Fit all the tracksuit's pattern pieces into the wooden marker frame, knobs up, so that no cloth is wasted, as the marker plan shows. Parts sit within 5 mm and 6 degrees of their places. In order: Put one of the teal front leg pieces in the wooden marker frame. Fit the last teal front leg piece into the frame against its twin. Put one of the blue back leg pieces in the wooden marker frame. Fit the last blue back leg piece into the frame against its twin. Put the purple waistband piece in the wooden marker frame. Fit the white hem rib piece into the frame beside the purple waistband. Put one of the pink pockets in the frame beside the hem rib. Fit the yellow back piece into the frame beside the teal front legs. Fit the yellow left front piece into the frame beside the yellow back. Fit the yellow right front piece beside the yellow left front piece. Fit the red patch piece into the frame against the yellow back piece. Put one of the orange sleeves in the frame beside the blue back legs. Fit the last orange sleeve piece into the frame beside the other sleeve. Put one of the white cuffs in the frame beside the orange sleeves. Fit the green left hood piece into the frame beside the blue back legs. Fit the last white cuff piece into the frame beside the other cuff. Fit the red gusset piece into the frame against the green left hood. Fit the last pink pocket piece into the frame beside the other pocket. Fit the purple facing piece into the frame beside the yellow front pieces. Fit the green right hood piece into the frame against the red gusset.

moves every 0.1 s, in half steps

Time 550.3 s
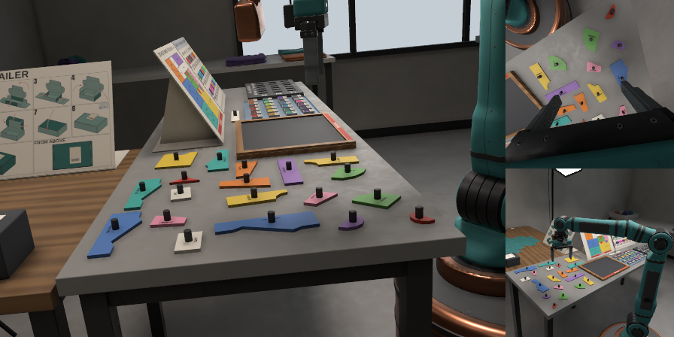C518 R518529464500600500480500402110

R503498501
R500502504
R496510511
R480524532500498500500
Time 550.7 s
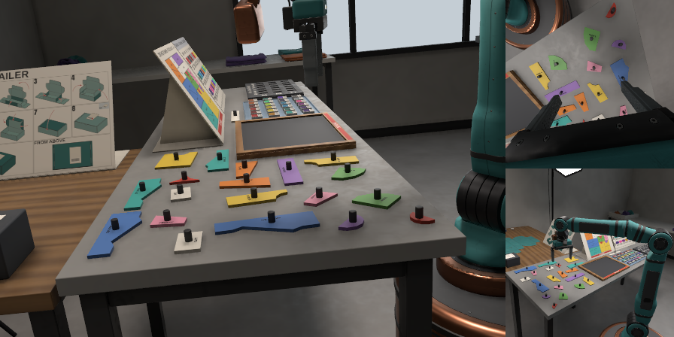C518 R517530465500600500480500402110

R461538558500496500460
R438552592500494500460
R420562620500492500460
R408570637501490502460
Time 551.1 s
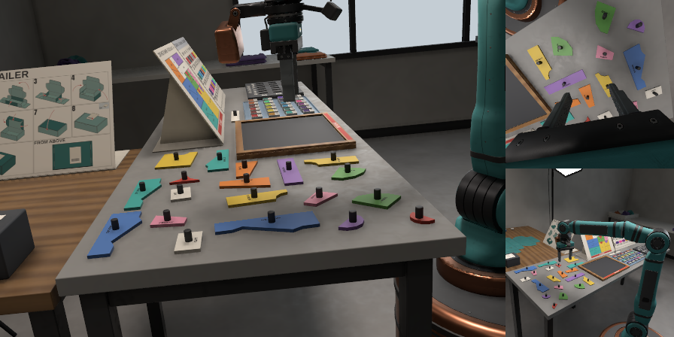C518 R506540481501600500484500401058

R401572645501490502460
R400574648501490502475
R400572648501490502500
R401566650501490502500
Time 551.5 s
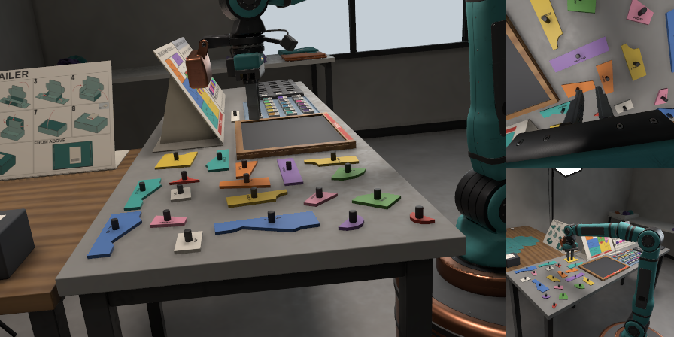C518 R488553505501600499490499400022

R401562650501490502500
R405554643501490502500
R410548632501490502500
R428540605
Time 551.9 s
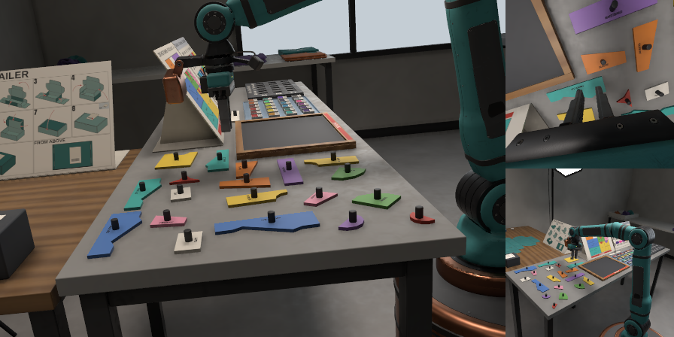C518 R472563529501600499496499400022

R451532574504494503500
R473520542
R489512519
R496508506
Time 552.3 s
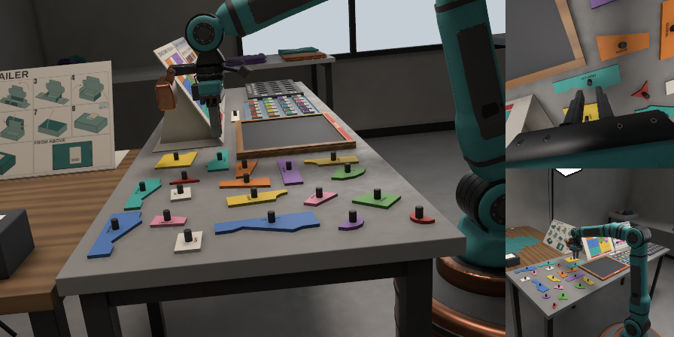C518 R467567536500600500498500400022

R501504502500500500500
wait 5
R503496501
hold
hold
hold
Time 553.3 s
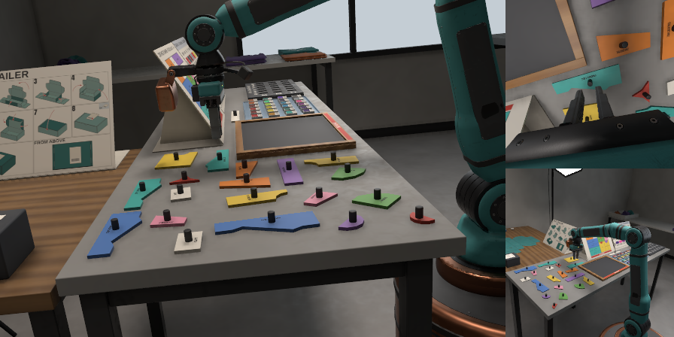C518 R467567536500600500498500400022

R503510501
R503526501
R503542501
R503550501
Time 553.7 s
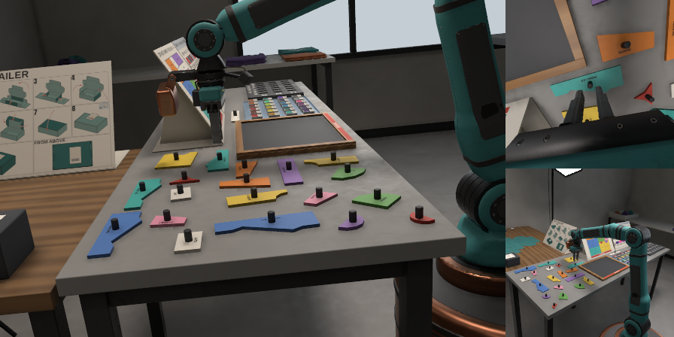C518 R467571536500600500498500400022

R502550499
R502542499
R502528499
R503516501
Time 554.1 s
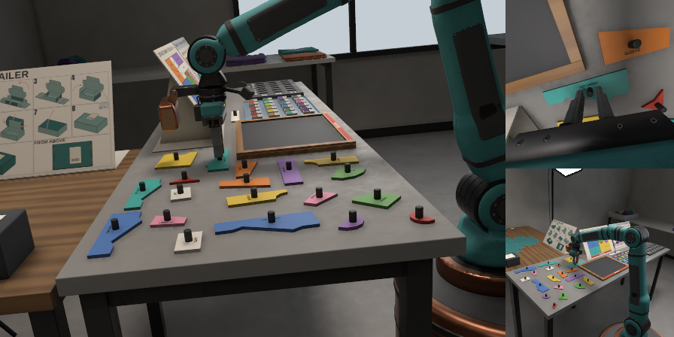C518 R467579536500600500498500400022

R503506501
hold
hold
R501498502500500500478
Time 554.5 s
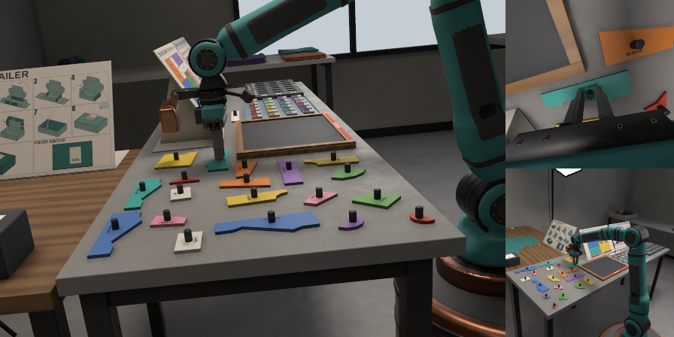C518 R467580536500600500498500400022

hold
hold
hold
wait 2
R503478501
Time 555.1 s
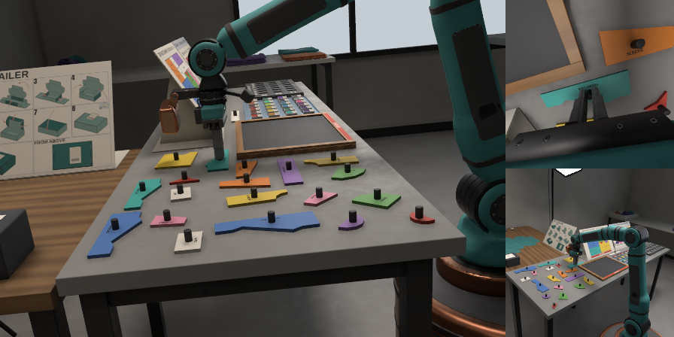C518 R467580536500600500498500400011

R505456502
R518428505
R539416512
R571424524
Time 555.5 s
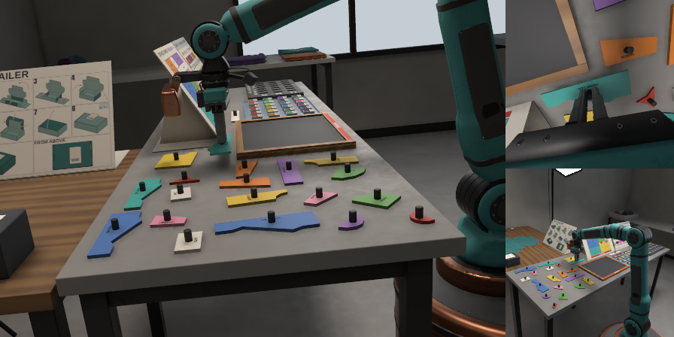C518 R471569538500600500498500400011

R602442537
R629468547
R643486553
R649494553500500500500
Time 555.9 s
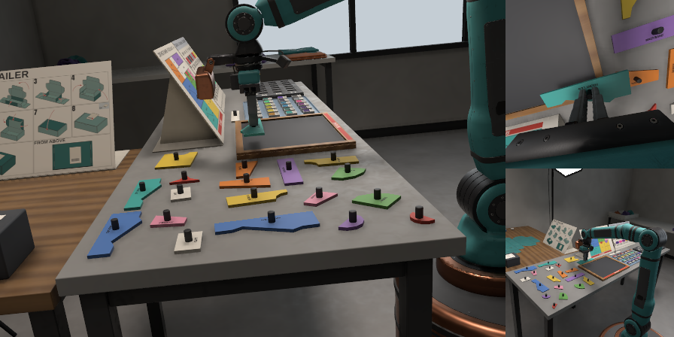C518 R492564546500600500498500400011

R652498554
R654498553
R652500554
R648500553
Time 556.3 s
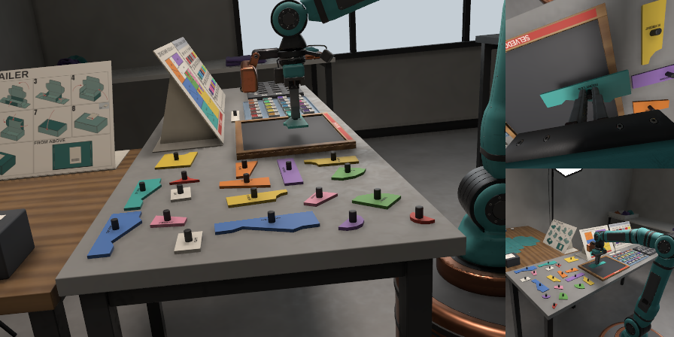C518 R518564555499600499498499400011

R637502550
R609508538
R579516526
R547522515
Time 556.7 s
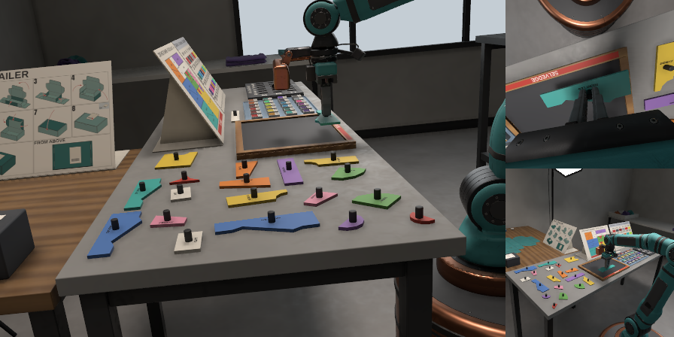C518 R536566561500600500498500400011

R524522508
R508518503
R503514501
R502510499
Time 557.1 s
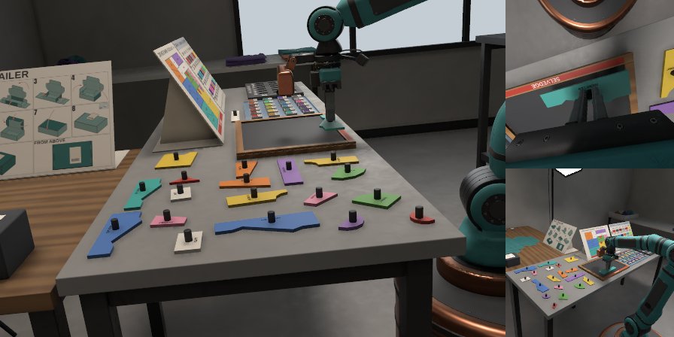C518 R537569562500600500498500400011

hold
hold
hold
R501506497500500500505
R502516495
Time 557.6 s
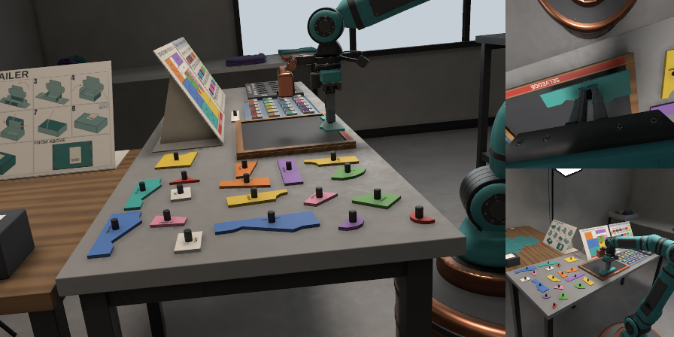C518 R537570562500600500498500400011

R502522495
R501524497
R502520499
R502518499
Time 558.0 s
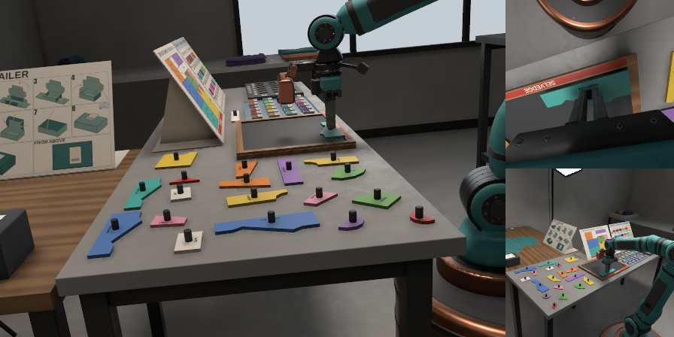C518 R537574561500600500498500400011

R505512497
R508508494
R508504494
R505504496
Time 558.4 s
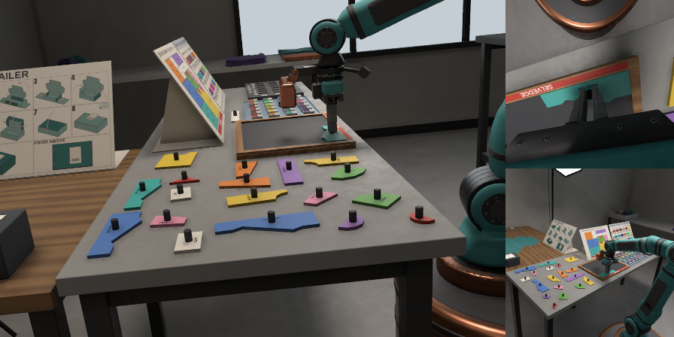C518 R538576561500600500498500400011

R504502498
hold
hold
R504498498500500500511
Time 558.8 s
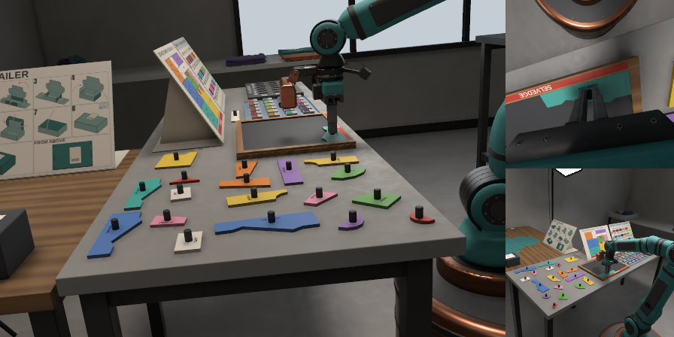C518 R538577561500600500498500400011

hold
hold
hold
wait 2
R501486502
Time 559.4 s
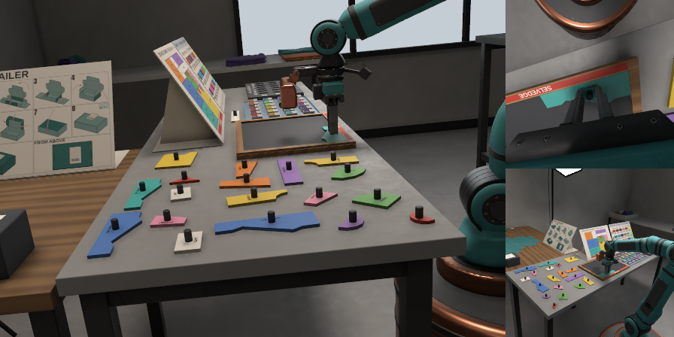C518 R538577560500600500498500400022

R500474500
R493456495
R481448487
R452452470500498500500
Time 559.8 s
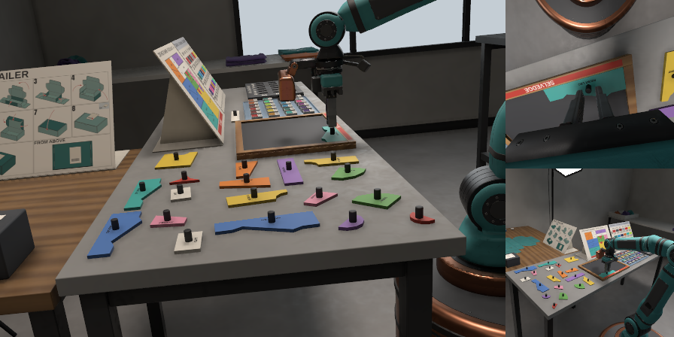C518 R537571560500600500498500400022

R423464450500496500500
R394480431500494500500
R375490420500494500500
R365496412498494501500
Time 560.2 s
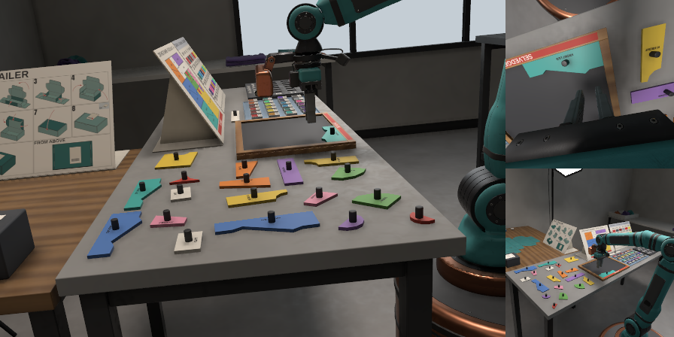C518 R521566550500600501501501400022

R361498409498494501500
R361500409498494501500
R361500409498494501500
R359500410498494501500
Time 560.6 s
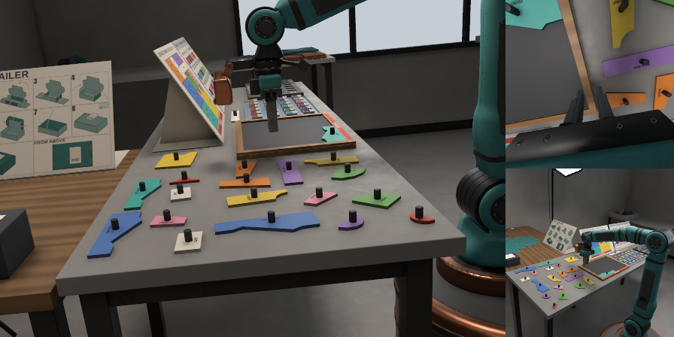C518 R497566534500600500504500400022

R359498410498492501500
R359498410
R359498410499494503500
R359498410499494503500
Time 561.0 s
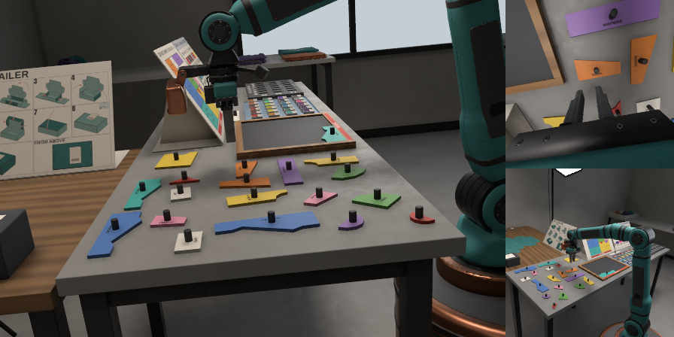C518 R473566518501600500508500400022

R359498410499492503500
R359500410498492501500
R363500413498494501500
R370500418498494501500
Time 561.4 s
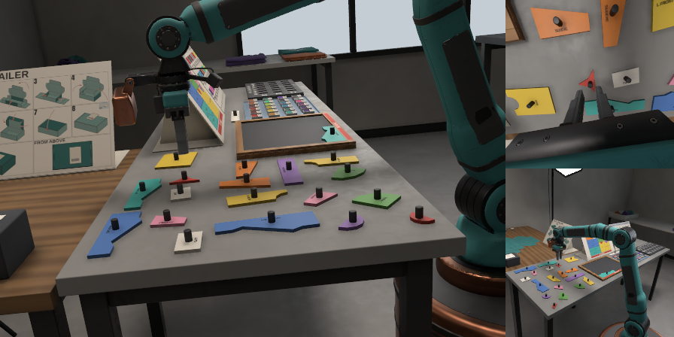C518 R448566502500600500513500401022

R386500428
R414500446498496501500
R446500466
R473500484
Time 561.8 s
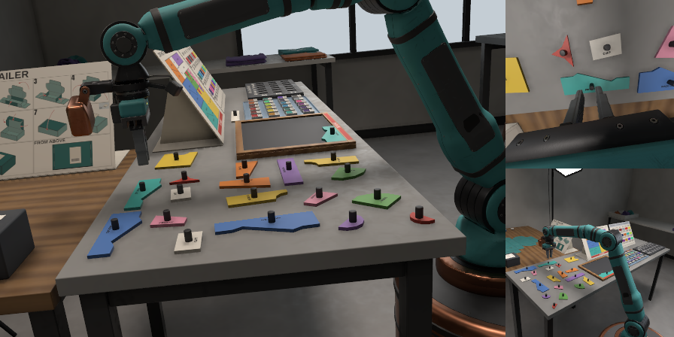C518 R432567492501600500515500401022

hold
R498498501501500502500
hold
R503498501
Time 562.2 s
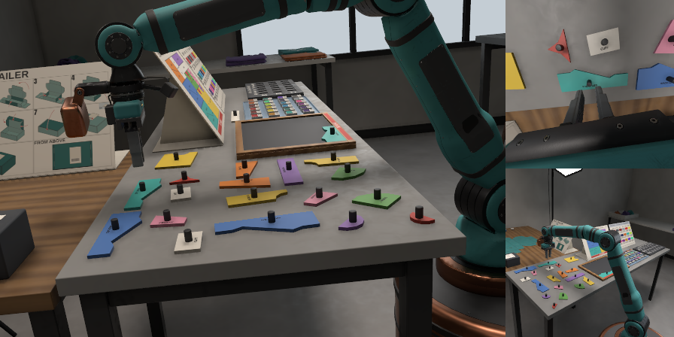C518 R430567491500600500515500401022

hold
hold
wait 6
R500510504
R500526504
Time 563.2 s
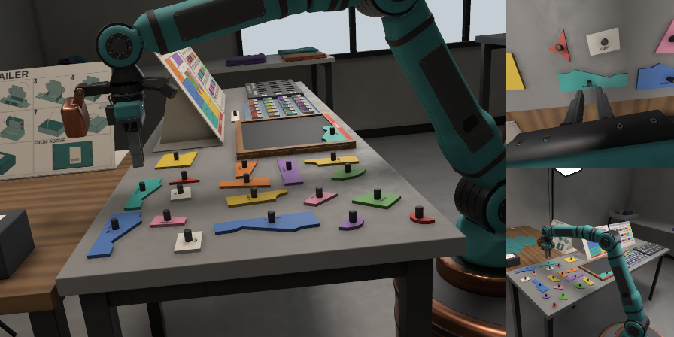C518 R430568491500600500515500401022

R500544504
R502552504
R501548502
R501540502
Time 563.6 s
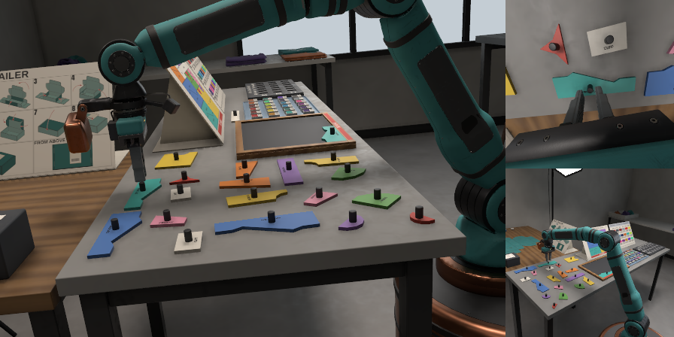C518 R430576491500600500515500401022

R503526501
R503516501
hold
hold
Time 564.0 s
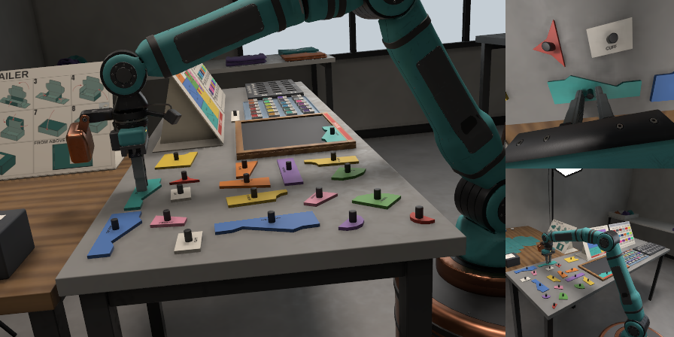C518 R430580491500600500515500401022

hold
R503496501500500500478
hold
hold
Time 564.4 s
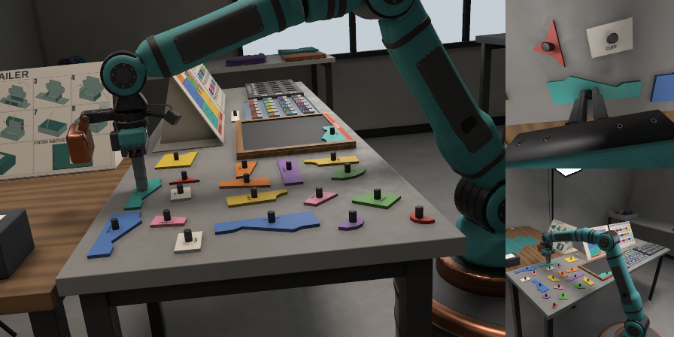C518 R430580491500600500515500401011

hold
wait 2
R501478502
R504456505
R517428512
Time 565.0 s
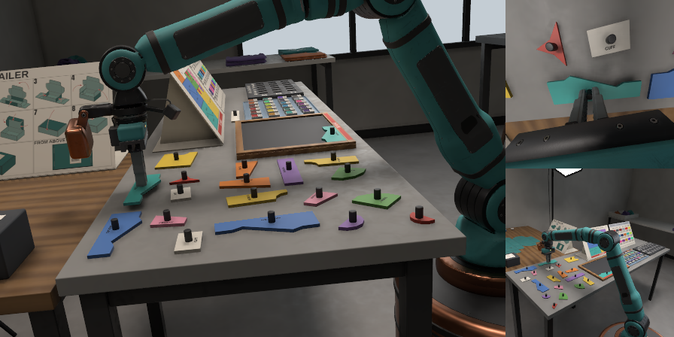C518 R430577492500600500515500401011

R534414526
R563420548
R591440569
R615466587
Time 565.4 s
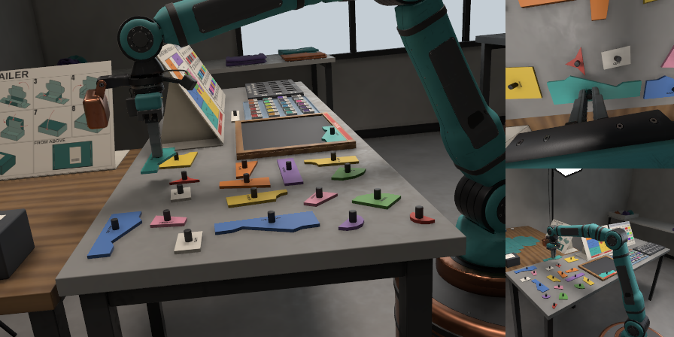C518 R441565500500600500515500401011

R628484596
R634494600
R636496603
R636496603
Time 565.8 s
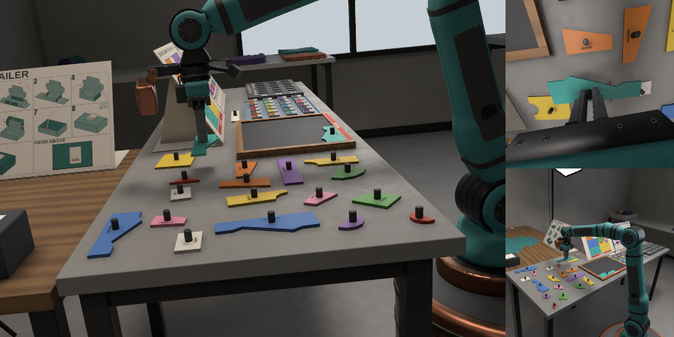C518 R464564517499600500515500401011

R636496603
R638498602
R638498602
R638498602
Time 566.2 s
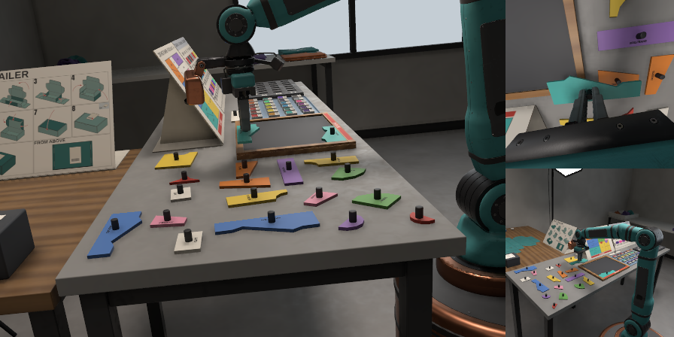C518 R487564535499600500515500401011

R636496603
R635496602
R635498602
R631500597
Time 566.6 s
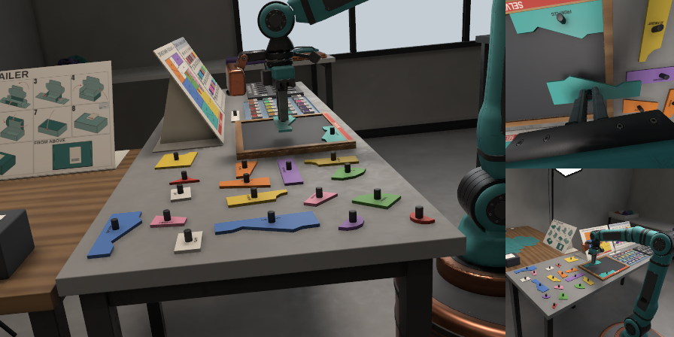C518 R510564553499600499515499401011

R621502591
R597508573
R570514553
R542520531
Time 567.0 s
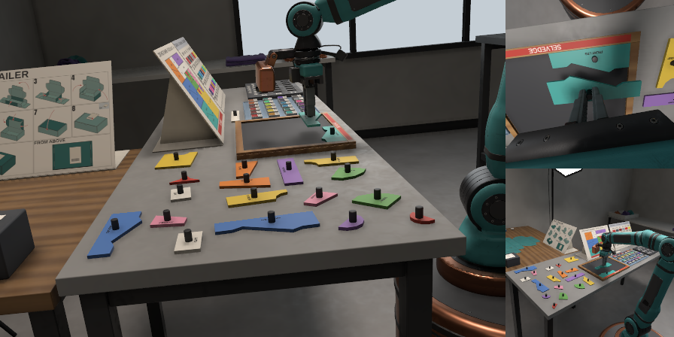C518 R526566565499600500515500401011

R520522515
R507518505
R503514501
R500510500
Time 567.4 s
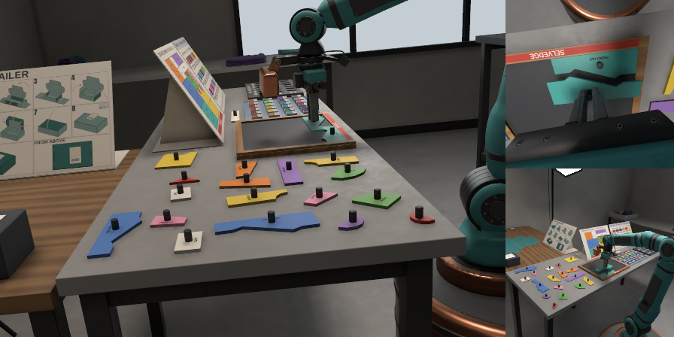C518 R527569566500600500515500401011

hold
hold
R502498499
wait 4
R502498499
hold
hold
R501506497500500500505
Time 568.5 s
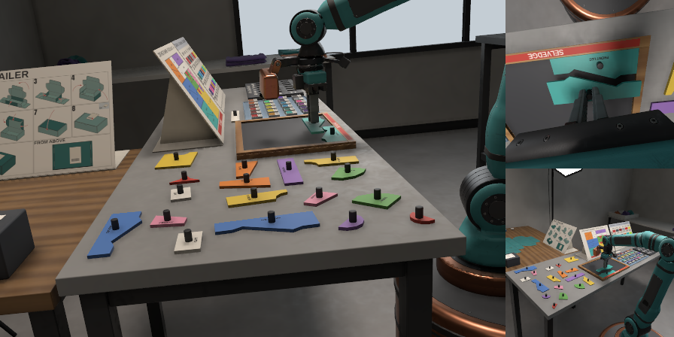C518 R527570566500600500515500401011

R501516497
R501522497
R502524499
R502522499
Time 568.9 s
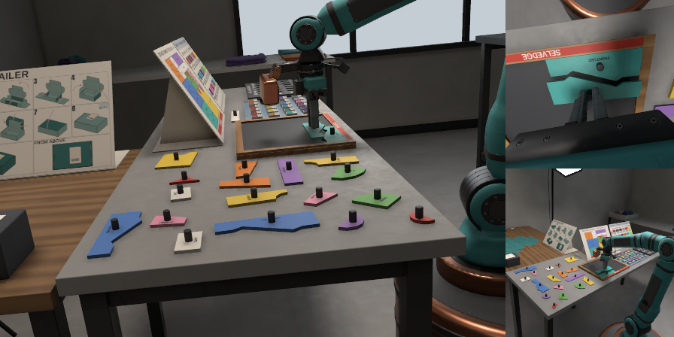C518 R527574566500600500515500401011

R504518498
R507512497
R513508494
R511504495
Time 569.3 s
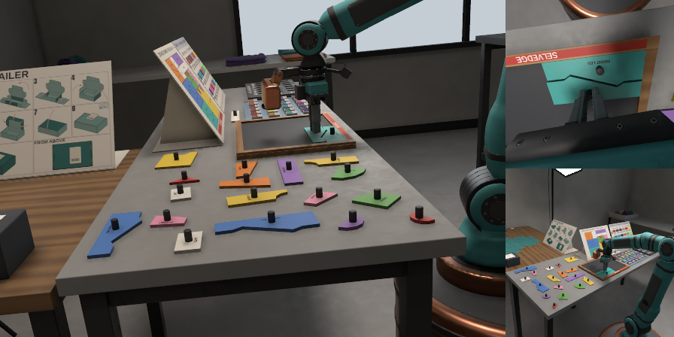C518 R528577565500600500515500401011

R507504497
hold
hold
hold
R502500499500500500511
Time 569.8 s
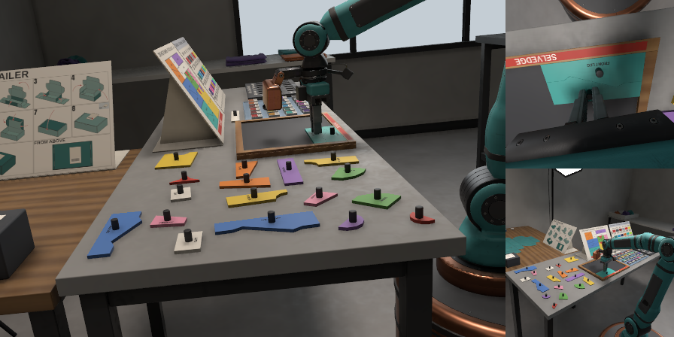C518 R528577565500600500515500401011

hold
hold
hold
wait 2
R502486499
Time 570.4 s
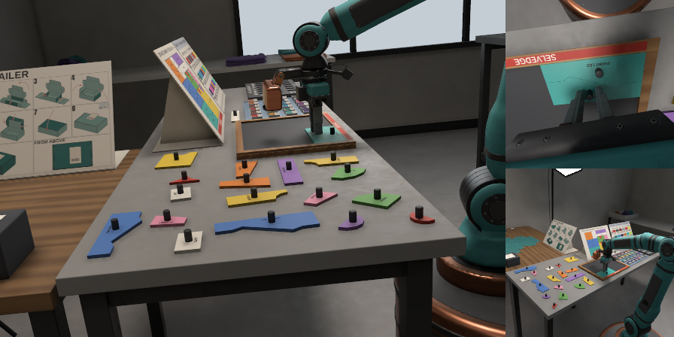C518 R528577565500600500515500401022

R501472497
R499454489500498500500
R495446476500496500500
R486450443500488500500
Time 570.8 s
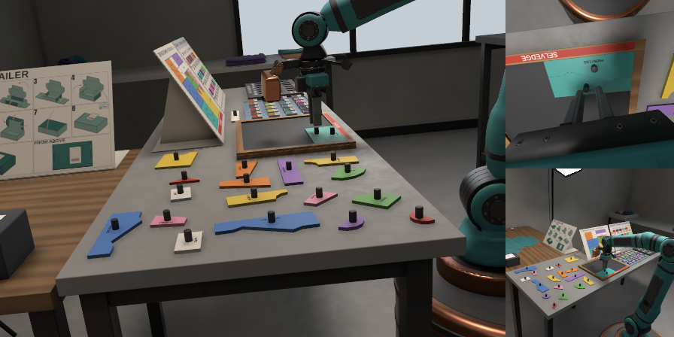C518 R528570562500600500517500401022

R476462409500482500500
R466478374500474500500
R460490353498472501500
R458496338497468499500
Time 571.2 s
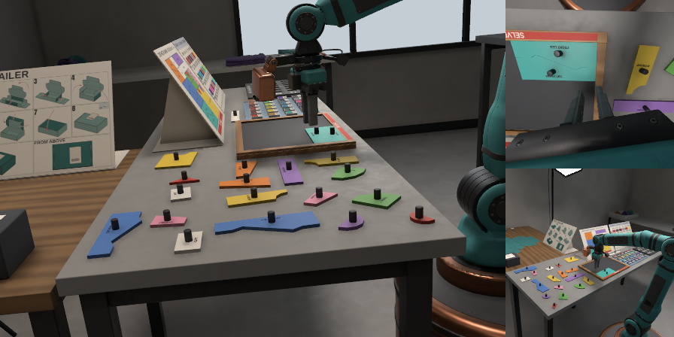C518 R522567541500600501531501405022

R458498334497468499500
R457500332497468499500
R457500332498468501500
R457498332498468501500
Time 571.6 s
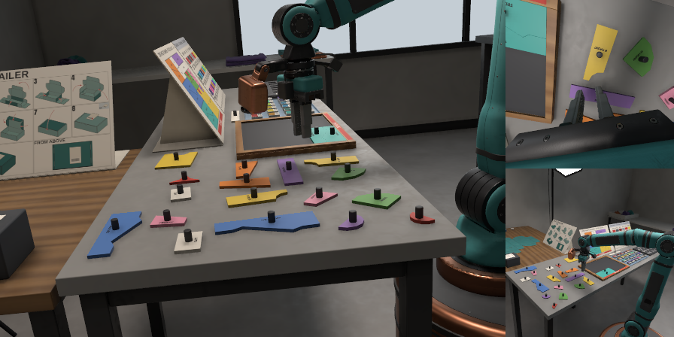C518 R514566513500600501549501413022

R457498332498466501500
R457498332497466499500
R455500333497468499500
R455500333497468499500
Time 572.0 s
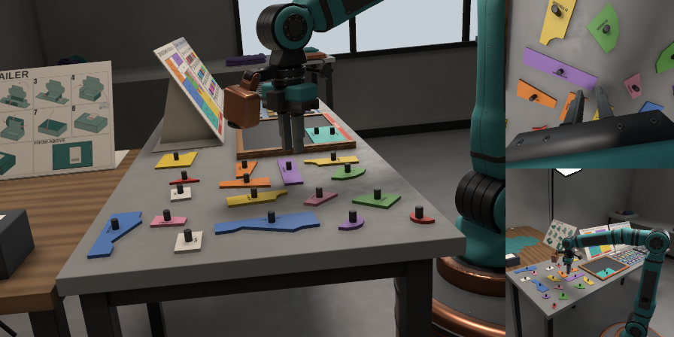C518 R507566484500600501565501424022

R455500333496468502500
R455500333496466502500
R457502336498468501500
R460512346497470499500
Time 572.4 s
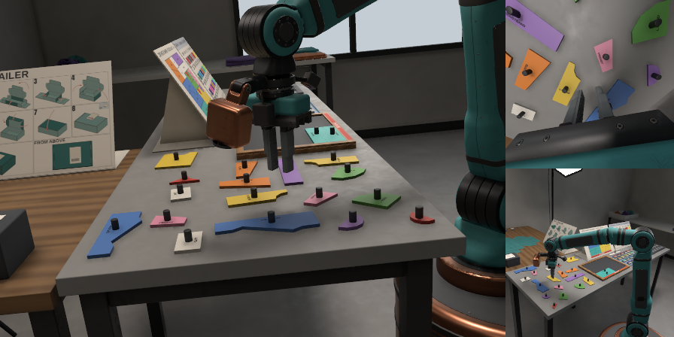C518 R499567455500600501579501438022

R466520363497474499500
R473526398497480499500
R483526433498486501500
R493522466
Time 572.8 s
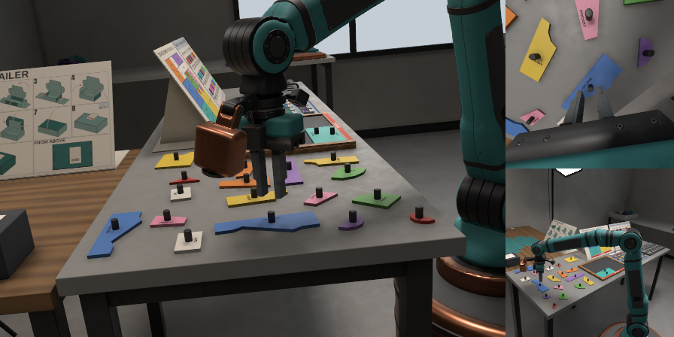C518 R495571438500600500585500448022

R497518488
R499512498
hold
hold
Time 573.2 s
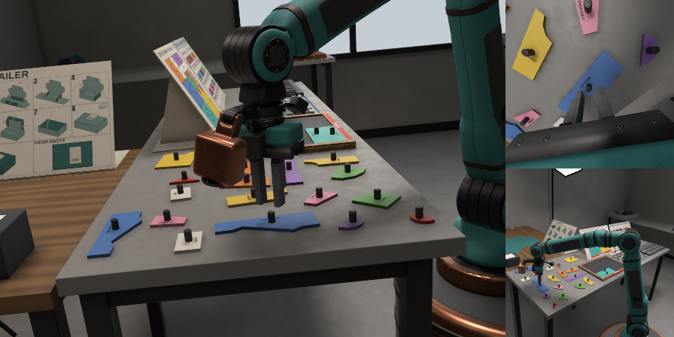C518 R494574437500600500586500448022

R503498501
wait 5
R504496503
hold
hold
hold
R501508502
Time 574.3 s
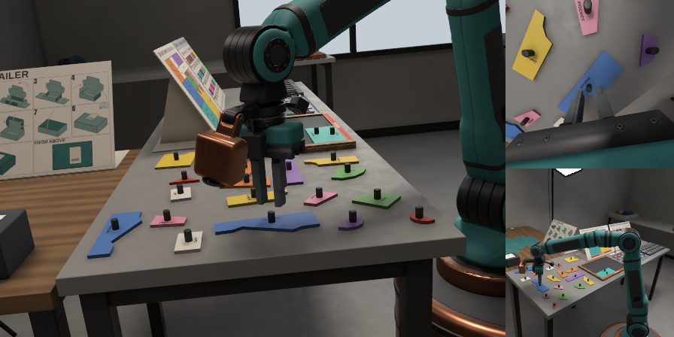C518 R495574437500600500586500448022

R499520503
R499530503
R501532502
R501524502
